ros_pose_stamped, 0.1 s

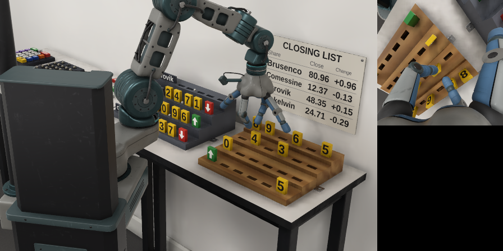R 416 -370 74, 1 0 -100, 82 -57 1, 21, tips 0 -20 157, 124 0 138, 0 20 158, -124 0 138. Base. Camera -1149 -449 764, 90 16 -41, 18 -98 1
pose: {position: {x: 0.4165, y: -0.3703, z: 0.0735}, orientation: {x: 0.887, y: 0.461, z: 0.006, w: 0.004}}
gripper: {position: 0.0210}
thumb: {thumb_x: 0.0000, thumb_y: -0.0197, thumb_z: 0.1572}
index: {index_x: 0.1239, index_y: 0.0000, index_z: 0.1378}
middle: {middle_x: 0.0000, middle_y: 0.0203, middle_z: 0.1578}
ring: {ring_x: -0.1239, ring_y: 0.0000, ring_z: 0.1377}
base: {forward: 0.0000, left: 0.0000, turn_left: 0.000}

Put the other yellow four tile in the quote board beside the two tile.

pose: {position: {x: 0.4045, y: -0.3858, z: 0.0551}, orientation: {x: 0.887, y: 0.462, z: -0.001, w: 0.000}}
gripper: {position: 0.0204}
thumb: {thumb_x: 0.0000, thumb_y: -0.0194, thumb_z: 0.1569}
index: {index_x: 0.1239, index_y: 0.0000, index_z: 0.1377}
middle: {middle_x: 0.0000, middle_y: 0.0201, middle_z: 0.1579}
